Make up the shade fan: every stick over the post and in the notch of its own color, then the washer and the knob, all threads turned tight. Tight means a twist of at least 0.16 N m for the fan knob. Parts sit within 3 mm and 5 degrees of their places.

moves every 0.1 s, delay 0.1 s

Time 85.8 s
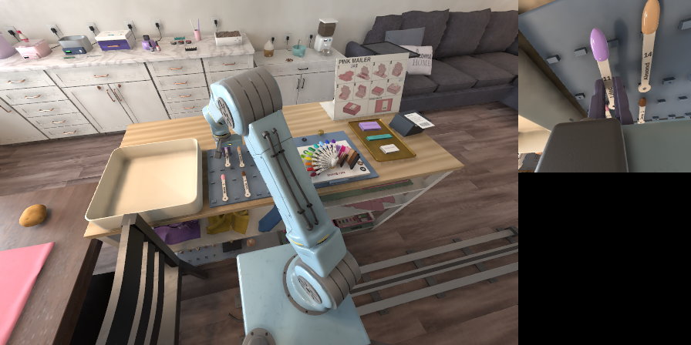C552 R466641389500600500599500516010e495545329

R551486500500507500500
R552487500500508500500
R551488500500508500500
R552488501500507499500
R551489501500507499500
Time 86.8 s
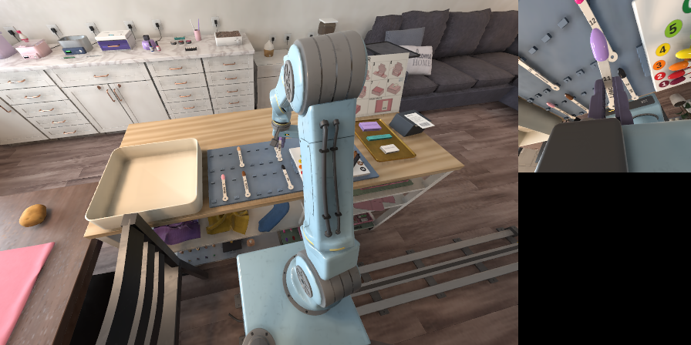C552 R523628389500600500599500488010e523531322

R553491501499508500500
R552491501499507499500
R553491501500507499500
R552492501501508500500
R552494501500508500500
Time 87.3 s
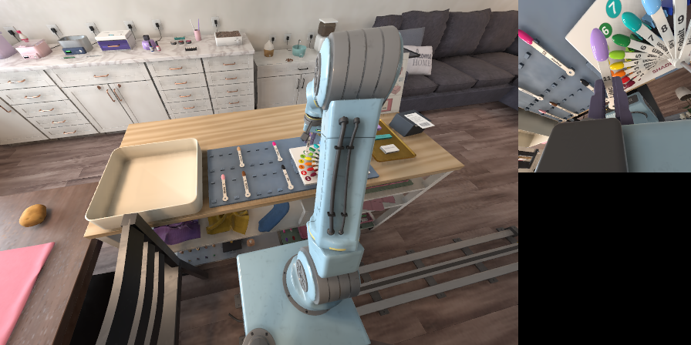C552 R552623390500600500596500474010e534529322

R552494501500508500500
R550496500500507500500
R546497500500506500500
R534501501500505500500
R521503500500504499500
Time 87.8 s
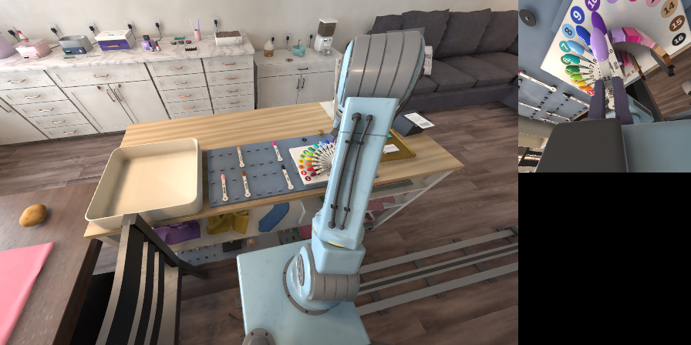C552 R578621390500600500592500461010e544531325

R510502500
R503501500
hold
hold
R501501501
R502503501
